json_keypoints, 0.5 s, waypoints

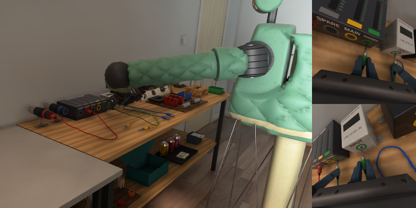R 890 -82 50, 66 24 -71, -6 -92 -38, 13. L 899 46 50, 58 -23 -78, -7 -97 24, 13. Camera -132 1513 607, 43 -86 -28, -88 -46 9
{"right": {"points": [810.8, -111.4, 134.8, 891.2, -66.8, 55.9, 889.0, -97.4, 43.4]}, "left": {"points": [829.7, 73.9, 144.5, 897.6, 29.9, 54.3, 899.9, 62.0, 46.5]}}

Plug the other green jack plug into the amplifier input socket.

{"right": {"points": [818.9, -112.7, 135.3, 898.9, -74.1, 54.0, 897.6, -92.7, 46.4]}, "left": {"points": [838.4, 73.7, 145.2, 906.9, 35.9, 53.7, 908.3, 55.7, 48.8]}}
